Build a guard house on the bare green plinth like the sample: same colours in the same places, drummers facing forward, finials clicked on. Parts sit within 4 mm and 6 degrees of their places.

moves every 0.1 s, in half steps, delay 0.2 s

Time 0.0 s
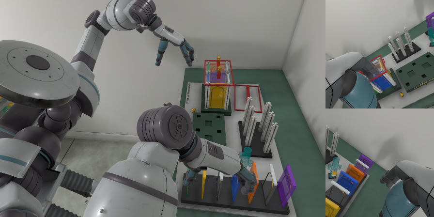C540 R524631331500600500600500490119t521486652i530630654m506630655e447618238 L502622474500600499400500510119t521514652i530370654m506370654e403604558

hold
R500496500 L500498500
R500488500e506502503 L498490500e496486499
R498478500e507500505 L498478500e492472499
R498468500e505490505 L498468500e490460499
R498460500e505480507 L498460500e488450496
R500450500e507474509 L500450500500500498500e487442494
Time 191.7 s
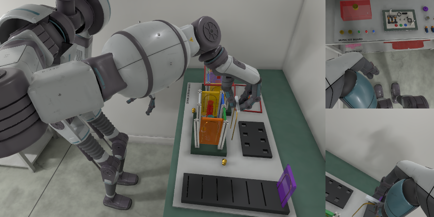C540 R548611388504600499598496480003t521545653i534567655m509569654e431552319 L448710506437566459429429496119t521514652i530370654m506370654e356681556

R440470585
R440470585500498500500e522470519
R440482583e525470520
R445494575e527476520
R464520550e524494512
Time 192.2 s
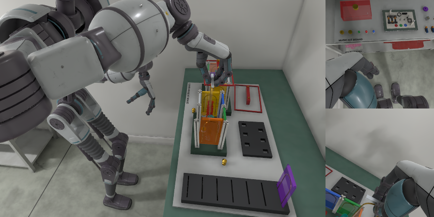C540 R532603410505600499598495481003t521545653i534567655m509569654e434546321 L448710506437566459429429496119t521514652i530370654m506370654e356680556

R483536524e518508508
R496534506e509510501
R502512499
hold
hold
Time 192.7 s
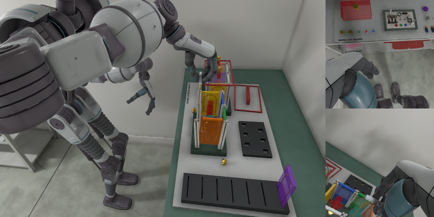C540 R525608419505600499598495481003t521545653i534567655m509569654e439544324 L448710505437566459429429496119t521514652i530370654m506370654e356681556

hold
hold
Ri498490496
hold
hold
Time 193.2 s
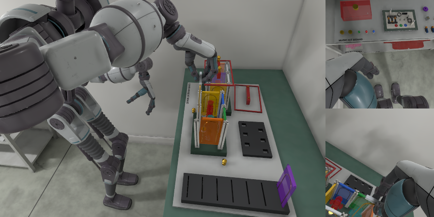C540 R525608419504600499598496481003t521545653i534567655m509569654e439544324 L448710506437566459429429496119t521514652i530370654m506370654e356680556

R498498501502502499500
hold
R500500500502502499500
R502504499502500499500
R500508500
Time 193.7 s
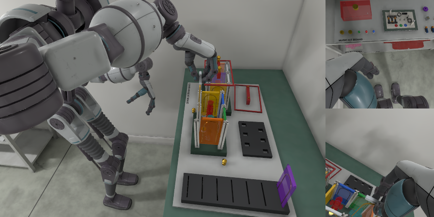C540 R525608419505600500598495480002t521545653i534567655m509569654e438544324 L448710506437566459429429496119t521514652i530370654m506370654e356680556

R500510500
R500512500
R500512500
R500512500
R500510500
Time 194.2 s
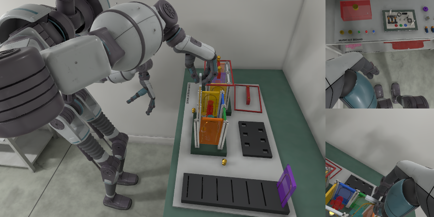C540 R525610419505600501598495480002t521545653i534567655m509569654e438546323 L448710506437566459429429496119t521514652i530370654m506370654e356680556

R500512500
R500512500
R500512500
R499514498
R499516498
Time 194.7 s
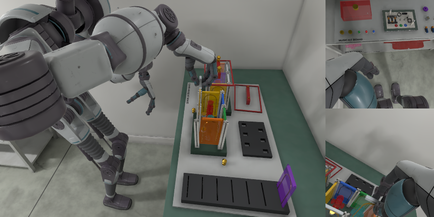C540 R525613419505600501598495480002t521545653i534567655m509569654e439547323 L448710506437566459429429496119t521514652i530370654m506370654e356680556

R501500497500500500500
R501496497
hold
Rt503516495i497490496
hold
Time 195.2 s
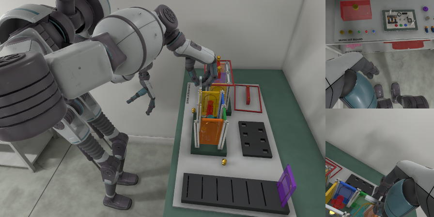C540 R525613419505600501598495480002t521545653i534567655m509569655e439548323 L448710506437566459429429496119t521514652i530370654m506370654e356680556

hold
R499482498
R499470498
R500474500
hold
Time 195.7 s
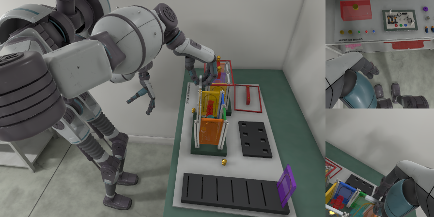C540 R525611419505600501598495480003t522545653i534567655m509569655e439547323 L448710506437566459429429496119t521514652i530370654m506370654e356680556

hold
hold
hold
R499500498502502499500
R499500498503502501500
R502502499503502501500
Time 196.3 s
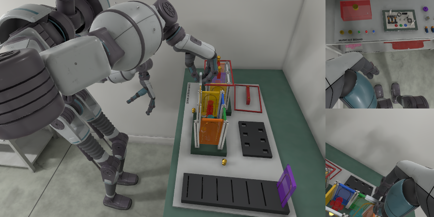C540 R525609419505600501598495480003t522545653i534567655m509569655e438546323 L448710506437566459429429496119t521514652i530370654m506370654e356680556

R502502499503502501500
R502506499
R500510500
R500512500
R500512500
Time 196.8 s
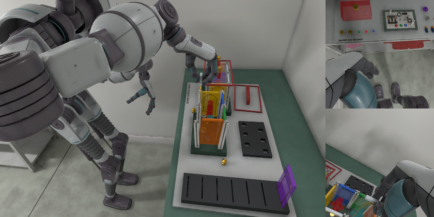C540 R526609419505600503598496478003t522545653i534567655m509569655e438547323 L448710506437566459429429496119t521514652i530370654m506370654e356680556

R500512500
R500512500
R500512500e500498500
R500512500
R500510500
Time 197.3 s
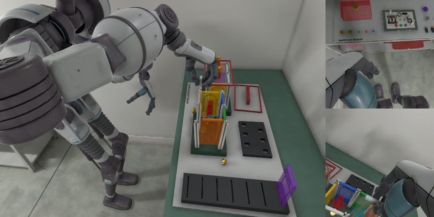C540 R526613419505600503598496478003t522545653i534567655m509569655e439549323 L448710506437566459429429496119t521514652i530370654m506370654e356680556

R498512501
R500510500
hold
hold
hold
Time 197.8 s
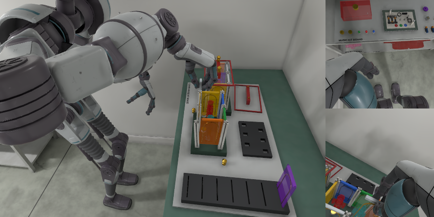C540 R526616419505600503598496478003t522545653i534567655m509569655e439549323 L448710506437566459429429496119t521514652i530370654m506370654e356680556

R498522501
R500548500
R499566498e507528497
R502570499e511526500
R500572500e511530500
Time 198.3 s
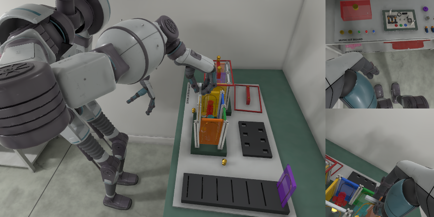C540 R525622419504600503598496478003t522545653i534567655m509569655e440552323 L448710506437566459429429496119t521514652i530370654m506370654e356680556

R500574500e513536501
R500572500e511534502
R500572500e515534505
R500558500e510528503
R498552501e510526503
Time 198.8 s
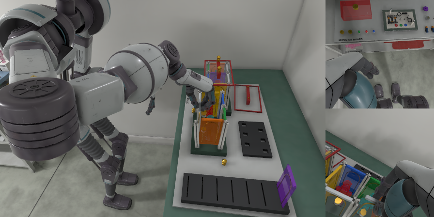C540 R525642419504600503598496478002t522545653i534567655m509569655e443560323 L448710506437566459429429496119t521514652i530370654m506370654e356680556

R500532500
R498530501
R502512499
hold
hold
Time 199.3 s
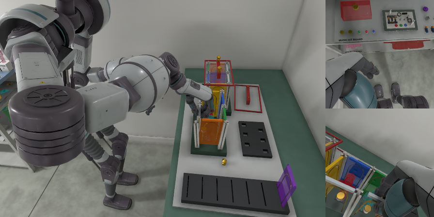C540 R525650419505600503598496478000t522548652i533565654m509567653e445565324 L448710506437566459429429496119t521514652i530370654m506370654e356680556

hold
Rt501510497i499494498m500497499
R499508498t500503499i500498499m500499500
Rt500499500i500501500m500501500
R500506500
Ri500501500m500501500
R500492500t500499500i500501500m500501500
R500478500t500497500i500503500m500503500
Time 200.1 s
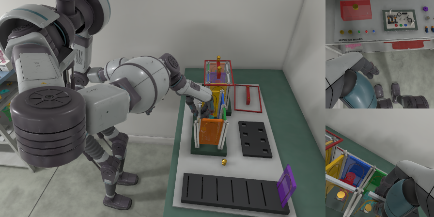C540 R525651419505600503598496478001t522546653i533566654m509568653e445566324 L448710506437566459429429496119t521514652i530370654m506370654e356680556

R501462497t500492500i500509500m500507500
R509456490t500489500i500513500m500511500
R519460478t500488501i500514501m500513501e482476492
R538480453t500489501i500512501m500512501e477484490
R556496429t500494500e471496485
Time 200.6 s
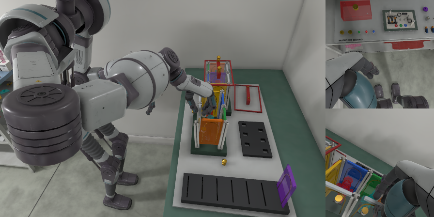C540 R526644418505600503598496478016t521538653i533575654m509575653e443563323 L448710506437566458429429496119t521514652i530370654m506370654e356680556

R565508417498500501500t500498500i500504500e473504485
R567508417e479504489
R567508418e487504494
R569508411t492504499e490504495
R569512405497498499500t490505499e489504494
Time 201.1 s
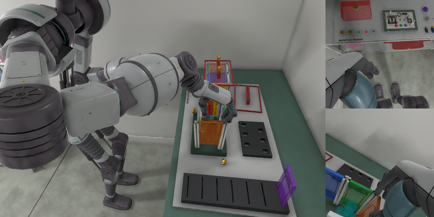C540 R540642402504600503598497479041t528525654i533587655m509587654e438561320 L448710506437566458429429496119t521514652i530370654m506370654e356680556

R568510410t495502499e497504499
R567508417t499500500e505504502
R566506421497498497500e510502505
R565506424e516502507
R566508421e518506508
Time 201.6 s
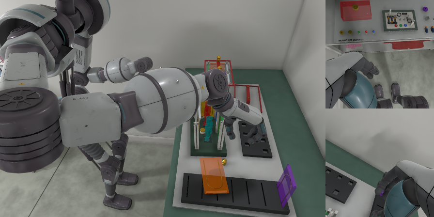C540 R558645379504600502598497479038t521529653i533587655m509587654e437562320 L448710505437566459429429496119t521514652i530370654m506370654e356680556

R567508417e524506512
R567508417497500499500e527502515
R564506422
R560510428
R548516445
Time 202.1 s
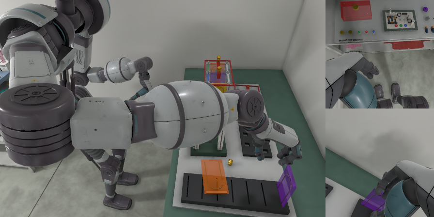C540 R575646357504600501598496480038t521528653i533587655m509587654e443562323 L448710505437566459429430496119t521514652i530370654m506370654e356680556

R529524465
R513520484
hold
hold
R498500501
